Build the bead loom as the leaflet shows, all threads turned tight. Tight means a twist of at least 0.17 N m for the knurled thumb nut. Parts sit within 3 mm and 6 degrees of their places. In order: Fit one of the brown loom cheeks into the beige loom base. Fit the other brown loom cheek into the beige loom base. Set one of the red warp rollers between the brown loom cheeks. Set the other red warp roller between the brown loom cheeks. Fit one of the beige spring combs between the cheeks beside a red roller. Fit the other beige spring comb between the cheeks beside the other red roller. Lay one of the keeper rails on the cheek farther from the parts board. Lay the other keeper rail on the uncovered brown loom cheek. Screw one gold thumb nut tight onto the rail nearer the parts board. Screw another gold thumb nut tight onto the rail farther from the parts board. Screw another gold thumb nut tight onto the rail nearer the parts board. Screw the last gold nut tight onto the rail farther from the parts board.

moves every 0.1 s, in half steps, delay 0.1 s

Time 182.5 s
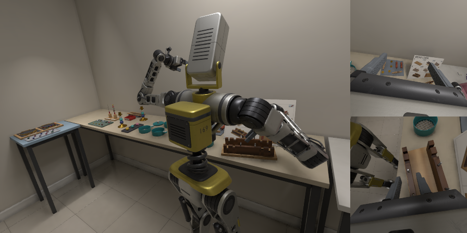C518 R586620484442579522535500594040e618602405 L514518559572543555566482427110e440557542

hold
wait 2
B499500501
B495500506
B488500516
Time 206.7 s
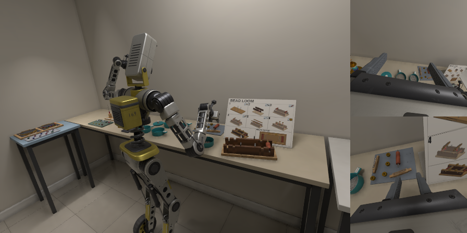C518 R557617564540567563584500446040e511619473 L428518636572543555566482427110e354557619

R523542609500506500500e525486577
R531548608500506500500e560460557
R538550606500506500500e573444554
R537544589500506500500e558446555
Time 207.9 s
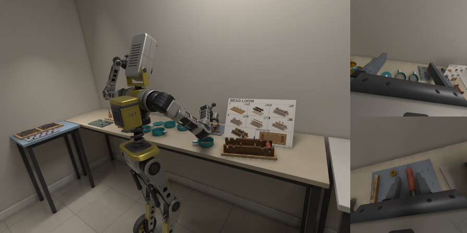C518 R567632599545567559580499440040e525606497 L428518636572543555566482427110e354557619

R514540519
R511550517
R506546509
R502534502500498500500
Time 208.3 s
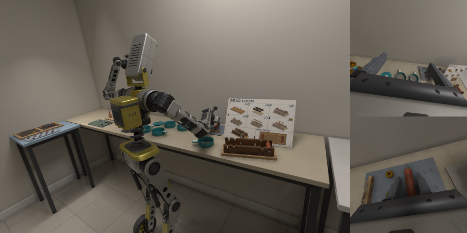C518 R569642603543567560581501441040e524606500 L428518636572543555566482427110e354557619

R500520500
hold
R500502500
R500500500500500500460
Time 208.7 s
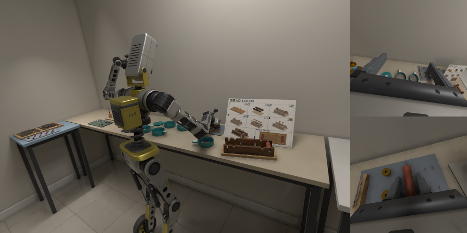C518 R569644603543567561581501442040e523607501 L428518636572543555566482427110e354557619

hold
hold
hold
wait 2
R500476500
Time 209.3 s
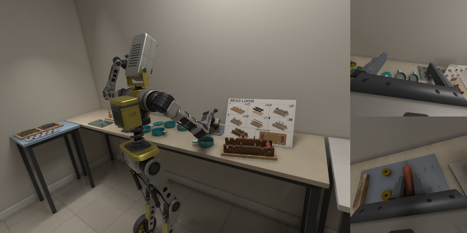C518 R569644603543567561581501442023e523607501 L428518636572543555566482427110e354557619

R499454496
R489444475
R474452448500498500500
R462470419500494500500
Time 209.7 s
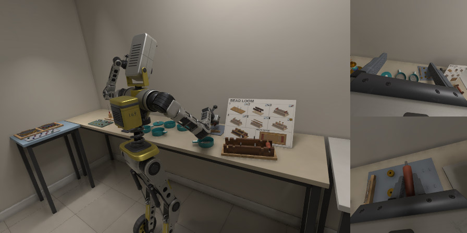C518 R567635599543567561581500442023e525606498 L428518636572543555566482427110e354557619

R451486400500492500500
R445496391500494500500
R445496391500494502500
R445498391500492502500
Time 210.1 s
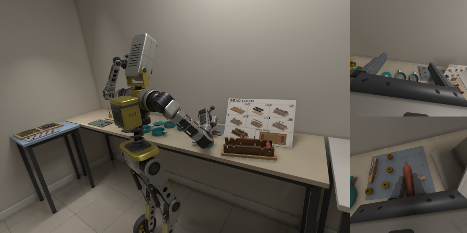C518 R557632577540567563584500446023e525609476 L428518636572543555566482427110e354557619

R445498391500492500500
R445496389500494500500
R445496389500494500500e483438376
R447498389500492500500
